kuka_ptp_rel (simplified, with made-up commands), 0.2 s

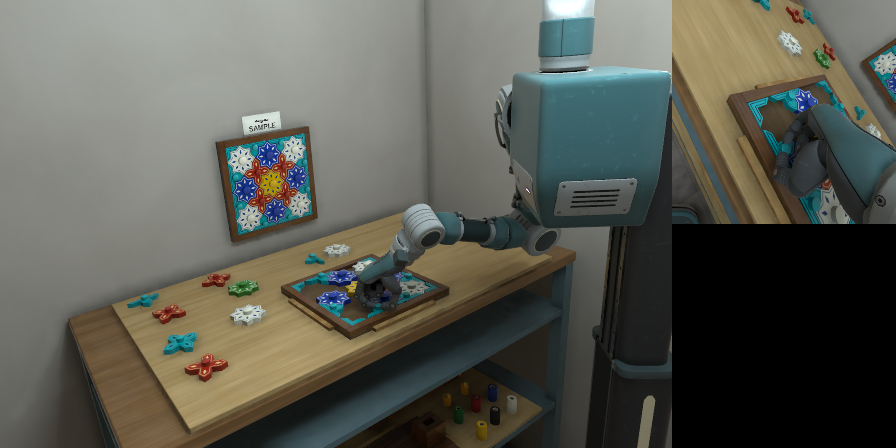R joints -14 28 -22 133 -8 -85 49, 362 -161 30, -2 -1 -100, 96 -28 -2, 4, tips 18 33 106, 18 60 108, 7 44 66, -10 42 58, -21 41 53. Torso joints 828. Base. Camera 292 830 580, 14 -93 -33, -99 -12 -8

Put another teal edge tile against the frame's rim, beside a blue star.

PTP_REL {A1 -0.19, A2 0.00, A3 -0.03, A4 -0.33, A5 -0.14, A6 0.48, A7 0.11}
GRIP(0.0)
SET_thumb({thumb_x 0.8, thumb_y 1.5, thumb_z -0.8})
SET_index({index_x 0.4, index_y -1.1, index_z -0.3})
SET_middle({middle_x 0.0, middle_y 0.0, middle_z -1.1})
SET_ring({ring_x 0.1, ring_y 0.0, ring_z -1.1})
